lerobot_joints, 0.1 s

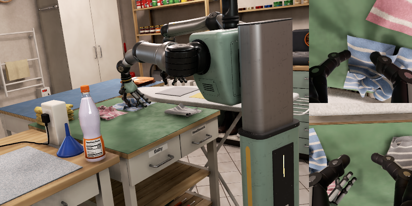R joints 112 5 -127 48 -74 46 -64, 683 -112 997, -4 13 -99, -95 -30 0, 34, tips 0 -26 145, 23 99 133, 0 25 147, -23 102 129. L joints 97 -4 -143 27 -49 53 -10, 764 101 895, 9 -17 -98, 88 47 0, 30, tips 0 25 145, 23 -101 131, 0 -23 147, -23 -101 131. Torso joints 685. Base. Camera -897 942 1347, 84 -50 -24, -53 -84 -10
{"right_j1.pos": 111.8, "right_j2.pos": 5.1, "right_j3.pos": -126.6, "right_j4.pos": 48.1, "right_j5.pos": -74.3, "right_j6.pos": 45.9, "right_j7.pos": -64.5, "right_grip.pos": 27, "right_thumb_x.pos": 0.0, "right_thumb_y.pos": -26.4, "right_thumb_z.pos": 144.9, "right_index_x.pos": 23.0, "right_index_y.pos": 98.6, "right_index_z.pos": 132.7, "right_middle_x.pos": 0.0, "right_middle_y.pos": 25.0, "right_middle_z.pos": 146.8, "right_ring_x.pos": -23.0, "right_ring_y.pos": 102.4, "right_ring_z.pos": 129.1, "left_j1.pos": 97.4, "left_j2.pos": -4.4, "left_j3.pos": -143.0, "left_j4.pos": 27.0, "left_j5.pos": -49.3, "left_j6.pos": 53.4, "left_j7.pos": -9.6, "left_grip.pos": 24, "left_thumb_x.pos": 0.0, "left_thumb_y.pos": 24.7, "left_thumb_z.pos": 144.9, "left_index_x.pos": 23.0, "left_index_y.pos": -100.9, "left_index_z.pos": 130.8, "left_middle_x.pos": 0.0, "left_middle_y.pos": -23.3, "left_middle_z.pos": 147.0, "left_ring_x.pos": -23.0, "left_ring_y.pos": -100.7, "left_ring_z.pos": 131.0, "t1.pos": 685.1, "forward.pos": 0.0, "left.pos": 0.0, "turn_left.pos": 0.0}

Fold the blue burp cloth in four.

{"right_j1.pos": 111.8, "right_j2.pos": 5.1, "right_j3.pos": -126.6, "right_j4.pos": 48.1, "right_j5.pos": -74.3, "right_j6.pos": 45.9, "right_j7.pos": -64.5, "right_grip.pos": 27, "right_thumb_x.pos": 0.0, "right_thumb_y.pos": -26.4, "right_thumb_z.pos": 144.8, "right_index_x.pos": 23.0, "right_index_y.pos": 102.7, "right_index_z.pos": 128.7, "right_middle_x.pos": 0.0, "right_middle_y.pos": 25.1, "right_middle_z.pos": 146.7, "right_ring_x.pos": -23.0, "right_ring_y.pos": 103.0, "right_ring_z.pos": 128.6, "left_j1.pos": 97.0, "left_j2.pos": -4.1, "left_j3.pos": -142.2, "left_j4.pos": 27.1, "left_j5.pos": -49.2, "left_j6.pos": 52.4, "left_j7.pos": -9.6, "left_grip.pos": 24, "left_thumb_x.pos": 0.0, "left_thumb_y.pos": 24.5, "left_thumb_z.pos": 144.9, "left_index_x.pos": 23.0, "left_index_y.pos": -103.2, "left_index_z.pos": 128.5, "left_middle_x.pos": 0.0, "left_middle_y.pos": -23.2, "left_middle_z.pos": 147.0, "left_ring_x.pos": -23.0, "left_ring_y.pos": -102.8, "left_ring_z.pos": 128.9, "t1.pos": 685.0, "forward.pos": 0.0, "left.pos": -0.1, "turn_left.pos": 0.0}
